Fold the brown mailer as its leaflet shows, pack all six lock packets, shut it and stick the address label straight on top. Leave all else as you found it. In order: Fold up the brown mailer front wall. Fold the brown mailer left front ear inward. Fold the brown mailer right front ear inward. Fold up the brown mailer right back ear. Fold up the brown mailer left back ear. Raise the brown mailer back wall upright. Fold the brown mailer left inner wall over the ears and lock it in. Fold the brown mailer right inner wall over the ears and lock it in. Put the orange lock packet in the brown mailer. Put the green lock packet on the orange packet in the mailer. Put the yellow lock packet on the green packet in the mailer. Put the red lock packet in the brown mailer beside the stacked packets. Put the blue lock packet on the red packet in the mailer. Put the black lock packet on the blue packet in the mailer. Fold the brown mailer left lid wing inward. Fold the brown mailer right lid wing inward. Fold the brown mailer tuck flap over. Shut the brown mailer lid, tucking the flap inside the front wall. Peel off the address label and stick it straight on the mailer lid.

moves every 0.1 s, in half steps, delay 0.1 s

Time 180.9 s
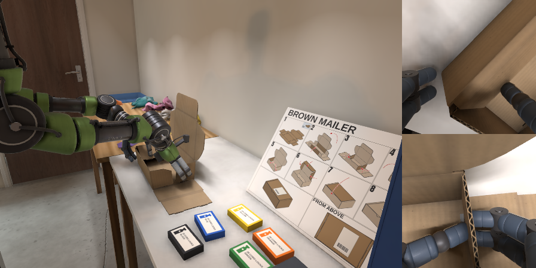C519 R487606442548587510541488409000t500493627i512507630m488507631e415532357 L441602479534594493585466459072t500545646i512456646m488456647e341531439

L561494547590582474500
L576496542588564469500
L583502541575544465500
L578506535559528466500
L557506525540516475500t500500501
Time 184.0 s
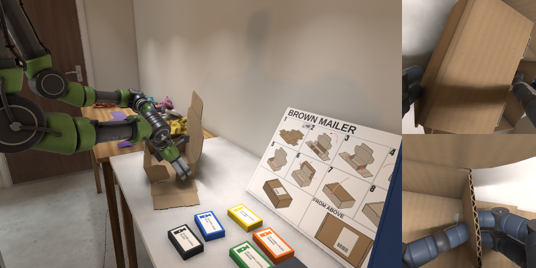C519 R488606442548587510541488409000t500493626i512507630m488506630e414532357 L459589492546579460544441432100t500559646i512442646m488441646e369529466

Lm500505501
L500498500496498501500t500495500i500506500m500502500
L501498510483490506500i500501500
L504498518469480511500t500492501i500507501m500508501
L507500524463472520500t500483500i500513501m500516501
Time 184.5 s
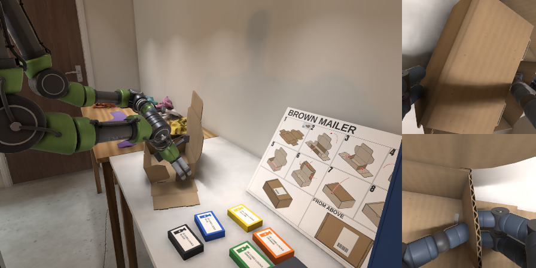C519 R488606442548587510541488409000t500493626i512507630m488506630e414532357 L459589492546579459545440434095t500555646i512445646m488442646e370529466

L509504523466470525500t500473499i500522501m500525501
L510510516480472531500t500474498i500519500m500527501
L508514508496474533500t500504499i500498499m500507500
L507516501510482535500t500516500m500496499
L504516496518488533500t500520500m500492499
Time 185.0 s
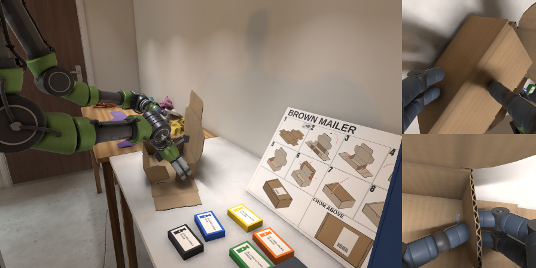C519 R488606442548587510541488409000t500493626i512508630m488506630e414532357 L461590497541578453566439456054t500532645i512464647m488459648e372528470

L504510496516494524500t500508500m500495499
L501504496510498513500t500503500m500498499
Lm500501500
Lm500501500
Lt500499500
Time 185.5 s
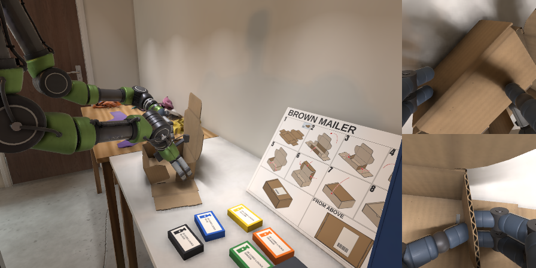C519 R488606442548587510541488410000t500493626i512507630m488506630e415532357 L461592497531587461576453455080t500550645i512453646m488452646e372529467

R499498499 L499498499
hold
Lt500498500
R499500499
hold
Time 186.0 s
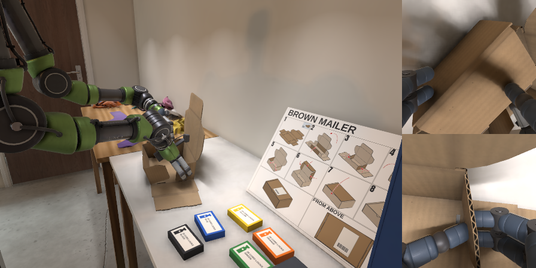C519 R488606442548587510541488410000t500493626i512507630m488506630e415532357 L461592497531587461576453455079t500549645i512453646m488452646e372529467

Rt500513492i500487493 L500500497t500498500
R499502499 L503504494507502510500
R499504499 L507510493516504521500
L508512492525506528500
L508514492530506530500
L507512493524504524500t500497501
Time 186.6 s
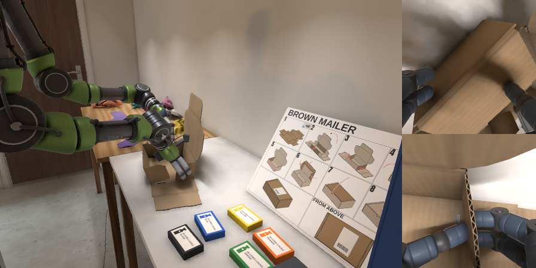C519 R487606442548587510541488410000t500493627i512507630m488506630e415532357 L462593496523591466578462451080t500550645i512453646m488452646e373528467

Lt500495501
hold
L500506503504498504500t500493501
Lt500492501
Lt500491501
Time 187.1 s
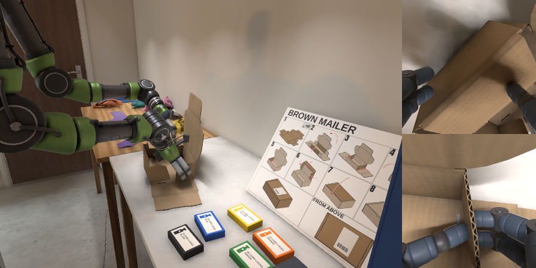C519 R487606442548587510541488410000t500493627i512507630m488506630e415532357 L462593495514596474580473446082t500552645i512453646m488452646e375528466

Lt500491501
Lt500491501
L499508501t500494501i500496500m500497500
L496502499513488518500t500504502i500488500m500489500
L492492494524478535500t500511502i500480500m500481500
L492484489534470545500t500516501i500484500m500484500
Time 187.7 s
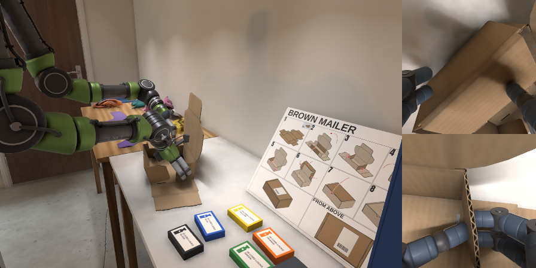C519 R487606442548587510541488410000t500493627i512507630m488506630e415532357 L462593495514596475580475446086t500552646i512449647m488449647e374529465

L492482486537466545500t500516500i500487500m500487500
L490486484528464540500t500514499
L490492484516460530500t500510498i500497500m500497500
L487498484503456520500
R499504499i500487491m500487491 L486502483494454511500t500502499
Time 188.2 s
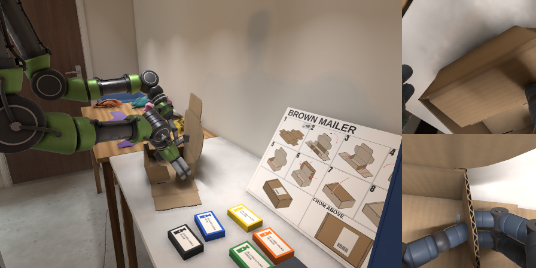C519 R487606442548587510541488409000t500493627i512507630m488506630e415532357 L460590493492599493593505463126t500575646i512430647m488430647e373529460

L484502484489454508500t500499500
L484502484484456510500t500497501
L487502484482456510500t500494501
L487504484480458509500t500492502
L484504487483466506500t500491502
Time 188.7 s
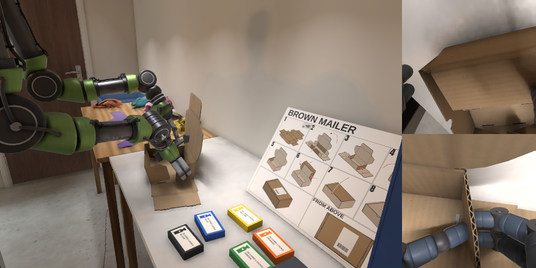C519 R487606442548587510541488409000t500493627i512507630m488506630e415532357 L458589490490598483599508490126t500579643i512430647m488430647e371530459

L484506490484474501500t500489503
L482514490489480489500t500489503
L480524492490482473500t500489504
L480536489494482458500t500490504
L483542486497482449500t500490504
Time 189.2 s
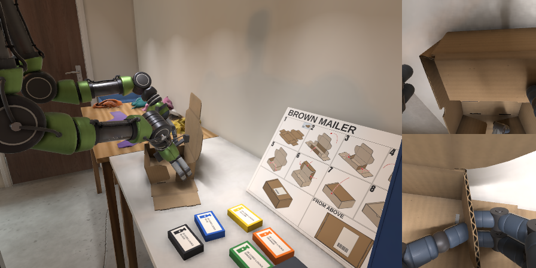C519 R487606442548587510541488410000t500493627i512507630m488506630e415532357 L456590488500596472600502508126t500574644i512430647m488430647e365531456

L487536487500484458500t500490503
L492524492500488475500t500490503
hold
L496510499
hold
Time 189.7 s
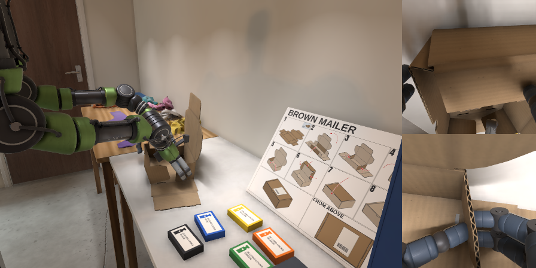C519 R487606442548587510541488409000t500493627i512507630m488506630e415532357 L455594486527592472596477517124t500571645i512430647m488430647e354532449

hold
hold
Lt500491502i500502500m500502500
L497506500500500503500t500487501i500510500m500511500
L499506501500502503500t500488501i500511500m500511500
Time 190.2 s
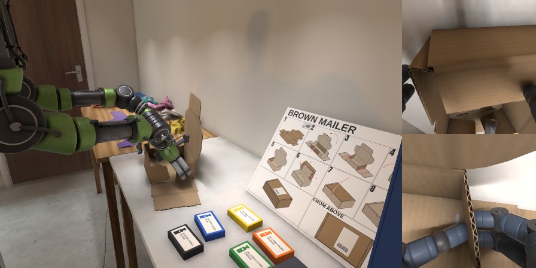C519 R487606442548587510541488410000t500493627i512507630m488506630e415532357 L455595486528592472596476517123t500571645i512431647m488431647e354532449

L501506501t500491502i500503501m500504501
L503506500500500500500t500479503i500510502m500510502
L504506499500498500500t500467502i500520502m500520502
L504508499501498499500t500463501i500524501m500524501
L506510500t500466500m500522500
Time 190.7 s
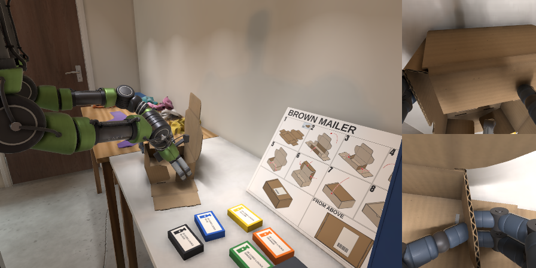C519 R487606442548587510541488410000t500493627i512507630m488506630e415532357 L456594486529592472595474516103t500562645i512440648m488442648e354532449

L510506501500502500500t500479496i500519497m500517497
L508504500501502501500t500491497
L506504497503504503500t500501498i500506498m500504498
L504504499504504507500t500508499i500498499m500497499
L501508499506506508500t500510500i500495500m500494500
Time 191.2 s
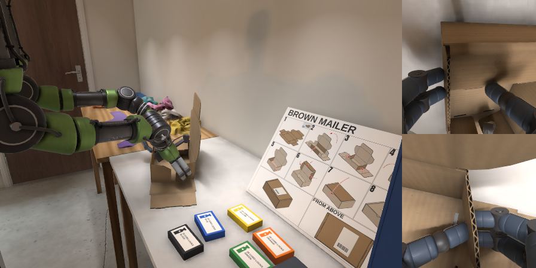C519 R487606442548587510541488409000t500493627i512507630m488506630e415532357 L457596486529592473595474515043t500527644i512466646m488467646e355532450

L501510501506508511500t500509500i500495500m500494500
L500514503508508511500t500507500i500496500m500495500
L500514506508508511500t500505500i500497500
L499514507507508513500t500506500i500492500m500492500
L499514507506508511500t500511502m500492500
